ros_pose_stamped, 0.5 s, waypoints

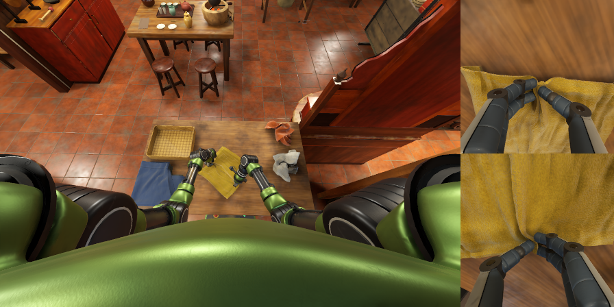R 337 -60 819, 2 -1 -100, 77 -63 2, 0, tips 0 -13 143, 12 3 145, -12 2 146. L 470 129 819, -1 1 -100, 78 -63 -2, 1, tips 0 9 144, 12 -8 146, -12 -8 146. Base. Head 0 66. Camera 91 0 1811, 41 0 -91, 0 -100 0
right_pose: {position: {x: 0.3369, y: -0.0599, z: 0.8188}, orientation: {x: 0.904, y: 0.427, z: 0.005, w: 0.008}}
right_gripper: {position: 0.0000}
right_thumb: {thumb_x: 0.0000, thumb_y: -0.0127, thumb_z: 0.1434}
right_index: {index_x: 0.0115, index_y: 0.0033, index_z: 0.1452}
right_middle: {middle_x: -0.0115, middle_y: 0.0019, middle_z: 0.1455}
left_pose: {position: {x: 0.4701, y: 0.1285, z: 0.8186}, orientation: {x: -0.903, y: -0.430, z: 0.003, w: 0.008}}
left_gripper: {position: 0.0006}
left_thumb: {thumb_x: 0.0000, thumb_y: 0.0094, thumb_z: 0.1438}
left_index: {index_x: 0.0115, index_y: -0.0085, index_z: 0.1464}
left_middle: {middle_x: -0.0115, middle_y: -0.0083, middle_z: 0.1459}
base: {forward: 0.0000, left: 0.0000, turn_left: 0.000}
head: {pan: 0.000, tilt: 1.149}

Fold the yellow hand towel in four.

right_pose: {position: {x: 0.3384, y: -0.0600, z: 0.8534}, orientation: {x: 0.904, y: 0.427, z: 0.010, w: 0.026}}
right_thumb: {thumb_x: 0.0000, thumb_y: 0.0160, thumb_z: 0.1266}
right_index: {index_x: 0.0115, index_y: -0.0195, index_z: 0.1322}
right_middle: {middle_x: -0.0115, middle_y: -0.0211, middle_z: 0.1305}
left_pose: {position: {x: 0.4785, y: 0.1226, z: 0.8540}, orientation: {x: -0.904, y: -0.427, z: -0.002, w: -0.011}}
left_gripper: {position: 0.0000}
left_thumb: {thumb_x: 0.0000, thumb_y: -0.0202, thumb_z: 0.1242}
left_index: {index_x: 0.0115, index_y: 0.0175, index_z: 0.1314}
left_middle: {middle_x: -0.0115, middle_y: 0.0171, middle_z: 0.1317}
head: {pan: 0.002, tilt: 1.149}
